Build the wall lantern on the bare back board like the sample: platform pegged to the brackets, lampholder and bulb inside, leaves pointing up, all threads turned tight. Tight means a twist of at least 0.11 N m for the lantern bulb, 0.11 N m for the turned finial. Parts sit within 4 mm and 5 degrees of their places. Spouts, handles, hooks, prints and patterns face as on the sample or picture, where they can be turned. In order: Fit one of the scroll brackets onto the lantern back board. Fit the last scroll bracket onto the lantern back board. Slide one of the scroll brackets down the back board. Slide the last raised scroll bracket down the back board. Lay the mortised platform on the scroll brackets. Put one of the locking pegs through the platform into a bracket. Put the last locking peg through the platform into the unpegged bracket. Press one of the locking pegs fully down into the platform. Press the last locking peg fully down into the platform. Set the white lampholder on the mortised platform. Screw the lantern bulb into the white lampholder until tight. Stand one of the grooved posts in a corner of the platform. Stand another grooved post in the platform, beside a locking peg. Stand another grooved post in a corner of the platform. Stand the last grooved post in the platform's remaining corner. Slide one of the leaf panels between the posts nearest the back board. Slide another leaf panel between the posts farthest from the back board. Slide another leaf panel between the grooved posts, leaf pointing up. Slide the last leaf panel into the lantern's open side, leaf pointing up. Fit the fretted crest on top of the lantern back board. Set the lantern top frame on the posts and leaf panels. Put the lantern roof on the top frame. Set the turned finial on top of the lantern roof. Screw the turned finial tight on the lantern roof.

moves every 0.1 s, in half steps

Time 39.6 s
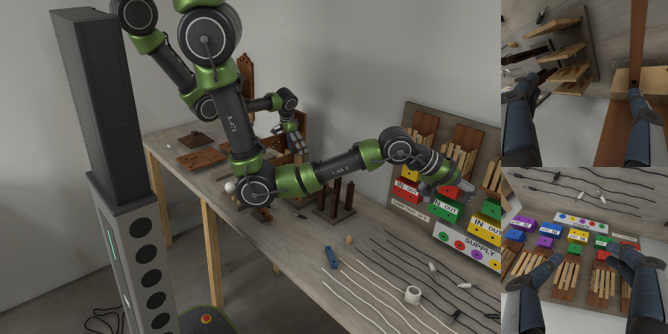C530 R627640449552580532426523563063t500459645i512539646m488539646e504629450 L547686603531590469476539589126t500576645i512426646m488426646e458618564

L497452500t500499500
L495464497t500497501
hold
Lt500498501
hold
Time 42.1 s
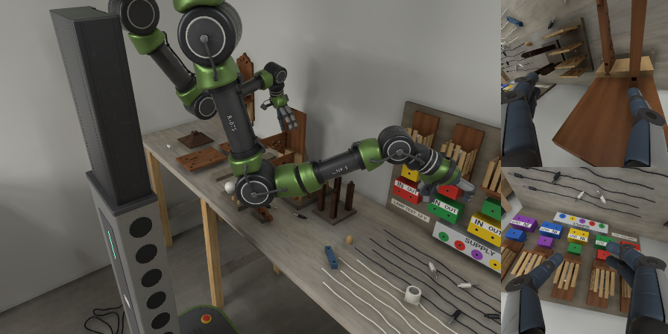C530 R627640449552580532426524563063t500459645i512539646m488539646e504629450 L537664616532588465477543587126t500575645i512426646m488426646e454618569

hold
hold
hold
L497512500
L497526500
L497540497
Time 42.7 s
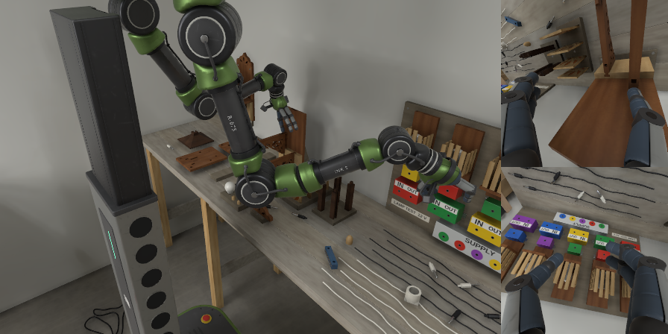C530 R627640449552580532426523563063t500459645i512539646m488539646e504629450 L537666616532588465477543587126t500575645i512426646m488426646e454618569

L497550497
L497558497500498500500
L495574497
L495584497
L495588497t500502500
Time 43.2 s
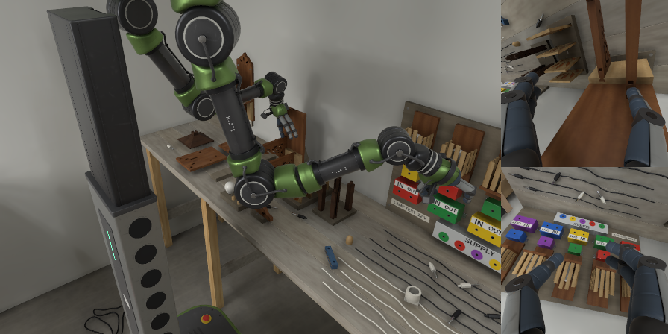C530 R627640448552579532426523563063t500459645i512539646m488539646e504629450 L537675616532590469476539589126t500574646i512426646m488426646e454619568

L495588494
L495586494
L493580492
L492570494
L493554495
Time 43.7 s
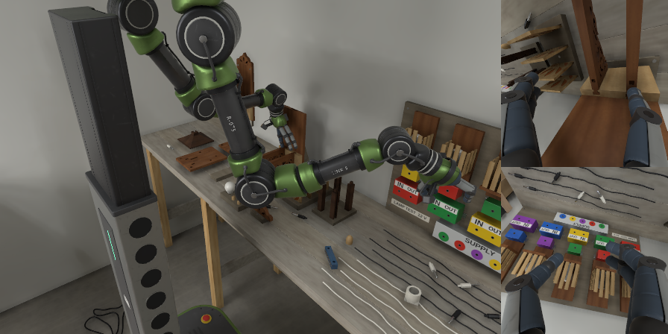C530 R627640449552579532426523563063t500459645i512539646m488539646e504629450 L537687616532590470476539589126t500575646i512426646m488426646e454619568

L493538495t500501499
hold
L495528494489502499500t500502499
Lt500502499
hold
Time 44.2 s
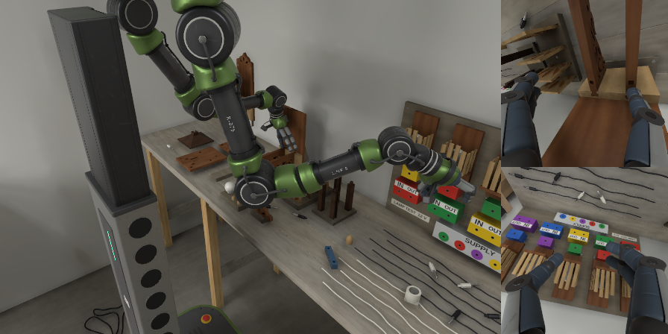C530 R627640448552579532426523563063t500459645i512539646m488539646e504629450 L537688616532590471476537590126t500574646i512426646m488426646e454619568

L495524494t500503499
L496512495
L497498497
L496480498
L497464500
L497454500
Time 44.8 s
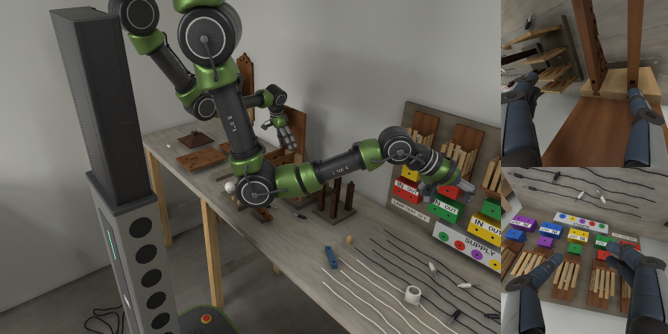C530 R627640449552580532426523563063t500459645i512539646m488539646e504629450 L537687616531590469476539589126t500576645i512426646m488426646e454619568

L497452500t500499500
L496466498
L496480498
hold
hold
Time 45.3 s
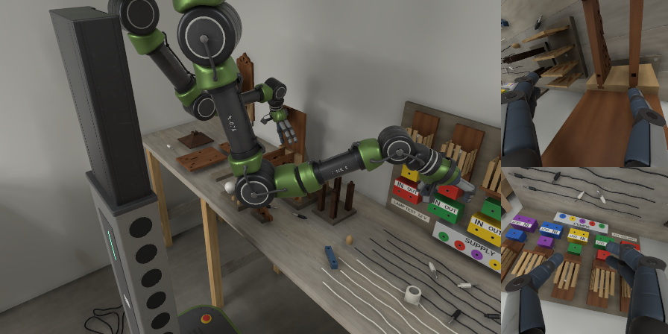C530 R627640449552580532426523563063t500459645i512539646m488539646e504629450 L537680616532588466476542588126t500576645i512426646m488426646e453619568

hold
hold
L474502504501498502500t500495500i500505500m500504500
L448506507505494503500t500487500i500513500m500512500
L411512516511490507500t500487500m500512500
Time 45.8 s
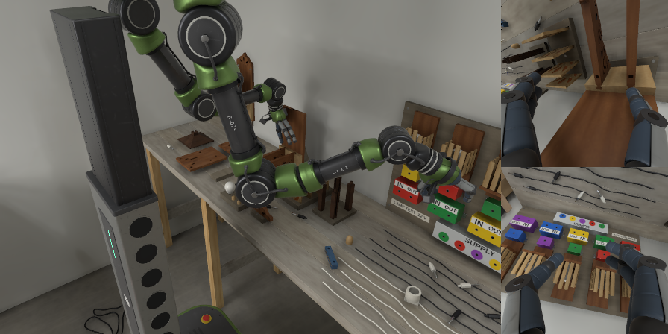C530 R627640449552580532426523563063t500459645i512539646m488539646e504629450 L535680616532589467475542588122t500571645i512432647m488431647e452620568

L382516522515486511500t500488500i500511500m500511500
L360522527519482516500t500488500i500511500m500511500
L349526532521480519500t500487500i500512500m500511500
L347530534523480517500t500488500i500512500m500511500
L347532536524480519500t500488500i500512500m500511500
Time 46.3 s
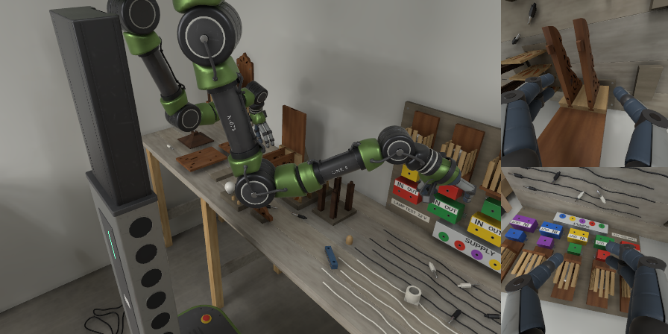C530 R627640449552580532426523563063t500459645i512539646m488539646e504629450 L510684622526595481462528588085t500551645i512450647m488448647e437627560

L347536536523482520500t500495500i500505500m500511500
L347538539523482520500t500495500i500505500m500505500
L348542541521482521500t500497500i500504500m500505500
L349544539521484521500t500492500i500506500m500504500
L351548538522484523500t500498500i500502500m500502500
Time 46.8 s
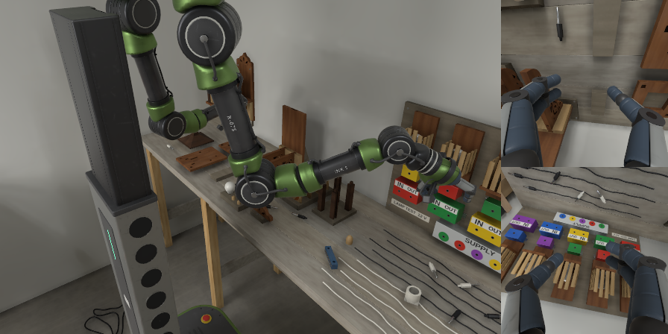C530 R627640449552580532426523563063t500459645i512539646m488539646e504629450 L484691629517599496450512586069t500543645i512458647m488457647e425630551

L351552538524486525500t500492499i500506499m500506499
L354556538523486527500t500502500i500499500m500500499
L355560537522488529500i500499500m500499500
L364566535522490529500
L374570529520492530500
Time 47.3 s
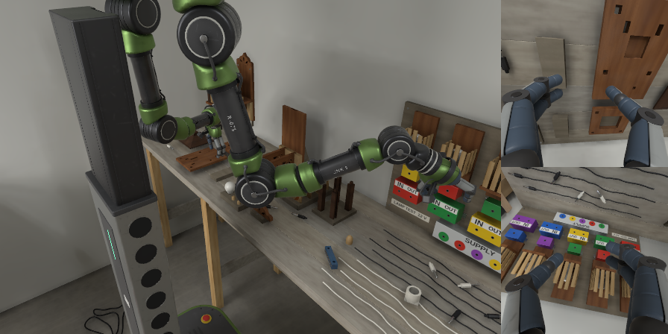C530 R627640449552580532426523563063t500459645i512539646m488539646e504629450 L453703638498599512442489581064t500541645i512460647m488459646e419631546

L399566521518494527500
L425556514514496522500
L454536508
L477520504507498508500
hold
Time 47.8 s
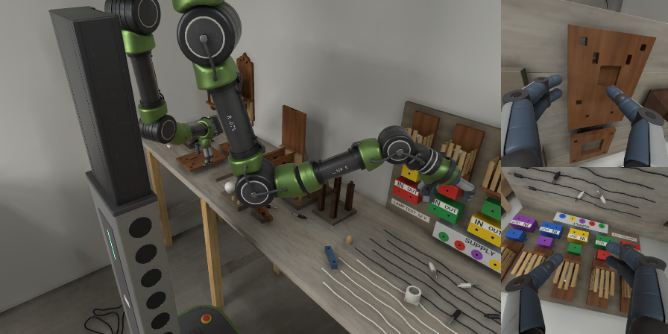C530 R627640449552580532426524563063t500459645i512539646m488539646e504629450 L439713641485597521442474577065t500542645i512459647m488459647e418631546

hold
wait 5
L500500500
hold
hold
hold
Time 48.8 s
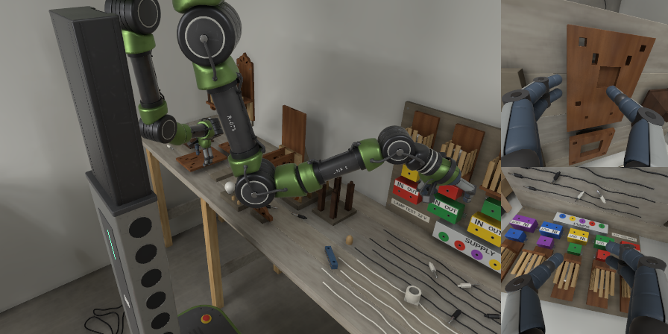C530 R627640449552580532426524563063t500459645i512539646m488539646e504629450 L439713641484596521442473577065t500542645i512459647m488459647e419631546

L499514498t500496500i500504500m500504500
L499526498t500495500i500505500m500505500
L499536498t500495500i500505500m500505500
L499538498t500495500i500505500m500505500
L497528500t500495500i500505500m500505500
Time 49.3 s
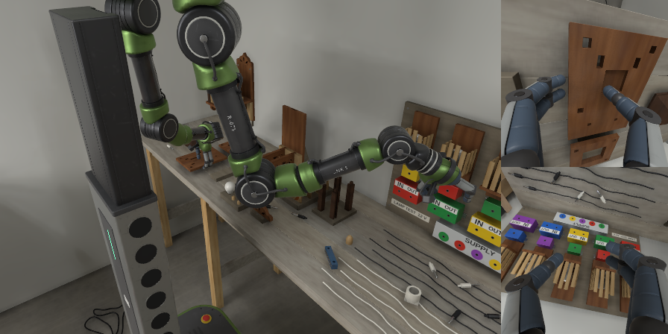C530 R627640449552580532426524563063t500459645i512539646m488539646e504629450 L439718641484596521442473577054t500536645i512465647m488464647e420631548

Lt500495500i500505500m500505500
Lt500495500i500505500m500505500
Lt500495500i500505500m500505500
Lt500495500i500501500m500501500
Lt500495500
hold
Lt500494500
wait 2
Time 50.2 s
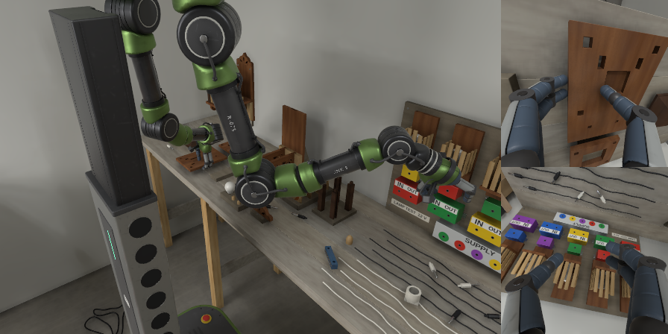C530 R627640449552580532426523563063t500459645i512539646m488539646e504629450 L439719641484596522442473577047t500532646i512468647m488468647e420631549

L499488498t500494500
L500470497i500501500
L508452493t500494500
L522436489t500493500
L552426474t500494500
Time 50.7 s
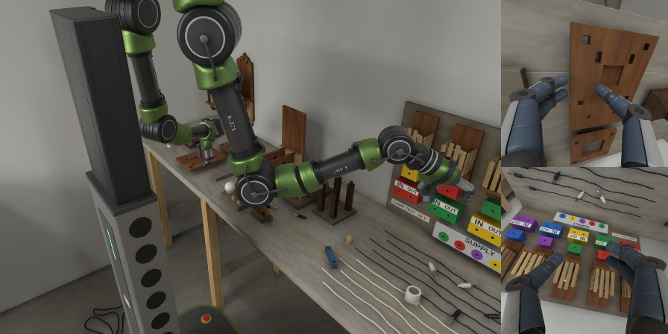C530 R627640449552580532426524563063t500459645i512539646m488539646e504629450 L440714641484596522442473577040t500525646i512468647m488468647e419631546

L580420458t500493500
L607420443t500493500
L623424434500500497500t500493500
L632428429t500493500
L635432427t500493500
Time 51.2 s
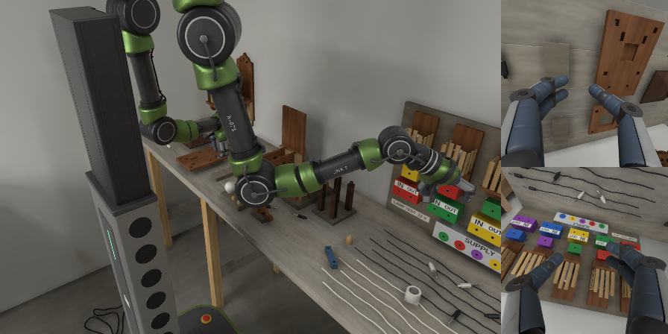C530 R627640449552580532426524563063t500459645i512539646m488539646e504629450 L462698630484596522442473577028t500514646i512468647m488468647e419631544

L636434425499498498500t500493500
L637438423t500493500
L638442424t500494497i500505499m500505499
L639446423t500484491i500515497m500515497
L642450423t500498500i500505500m500505500
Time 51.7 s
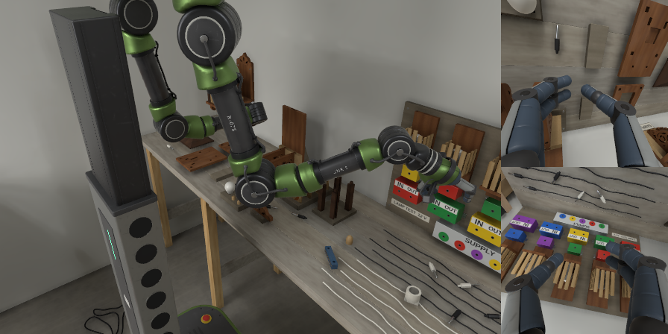C530 R627640449552580532426524563063t500459645i512539646m488539646e504629450 L488686615484596522441473576007t500500642i512476645m488476645e429630548

L643456425i500504501m500504501
L648464426i500502501m500502501
L647474429i500504500m500504500
L637490435498500501500i500505500m500505500
L618506447i500505500m500505500
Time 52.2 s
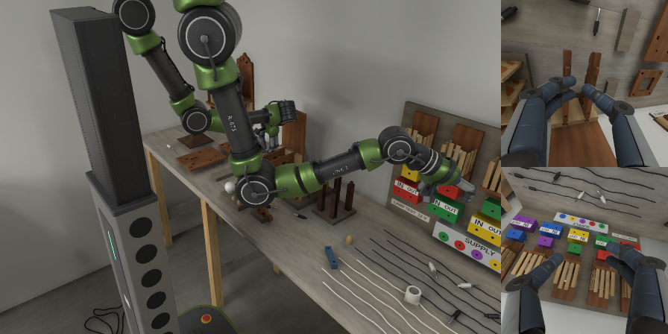C530 R627640449552580532426524563063t500459645i512539646m488539646e504629450 L516681602484596522441473576007t500505646i512480646m488480646e450624551

L584524463i500505500m500504500
L550534478i500505500m500505500
L521530490i500505500m500505500
Li500505500m500505500
Li500505500m500505500
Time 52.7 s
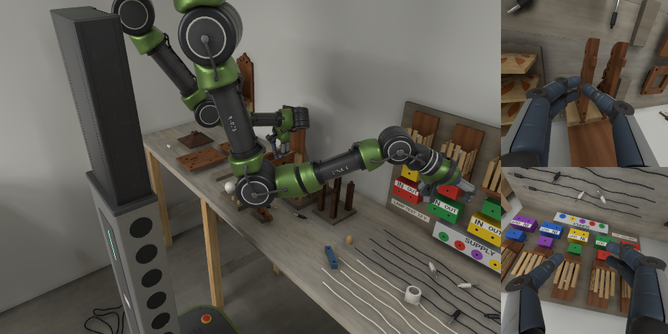C530 R627640449552580532426523563063t500459645i512539646m488539646e504629450 L525686598483596522441473576001t500505646i512487647m488487647e462618552

Li500505500m500505500
Li500505500m500505500
Li500505500m500505500
L494496502t500507500i500499500m500499500
L477490510t500516500i500489500m500489500
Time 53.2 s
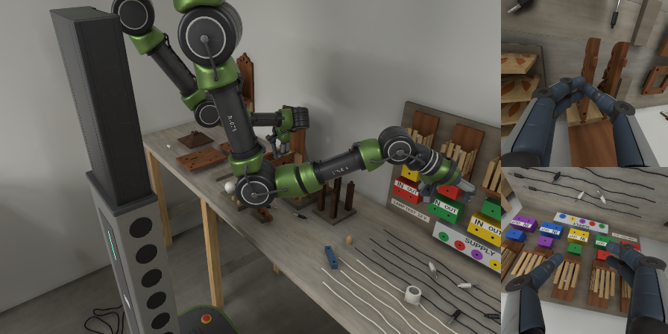C530 R627640449552580532426523563063t500459645i512539646m488539646e504629450 L525686598484596521441473576000t500508646i512492647m488491647e462618552

L450482522t500523500i500480500m500480500
L413478540499500498500t500527500i500475500m500474500
L382478559t500523500i500477500m500477500
L361486571500500497500
L349498579
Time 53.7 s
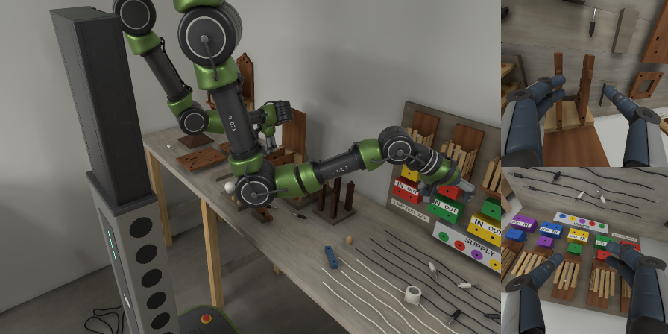C530 R627640449552580532426523563063t500459645i512539646m488539646e504629450 L510683606485597521441474577057t500538646i512464647m488464647e447625552

L345512580
L345524580500500500500m500499500
L346536579
L348544575
L350556573501502502500
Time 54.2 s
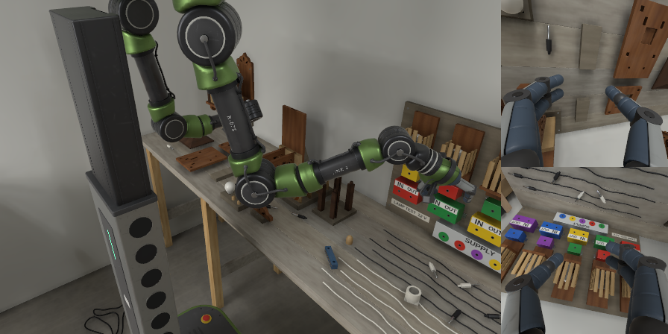C530 R627640449552580532426523563063t500459645i512539646m488539646e504629450 L478689623485597520441475577062t500540646i512461647m488461647e428630549

L353564571
L356574568
L360582564
L365586560
L374586555503500503500
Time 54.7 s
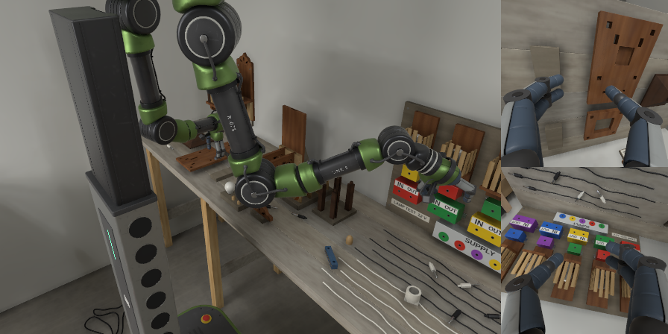C530 R627640449552580532426523563063t500459645i512539646m488539646e504629450 L452703636485597520442475577062t500540646i512461647m488461647e419631545

L394576546
L419562535
L449538523
L474520512
hold
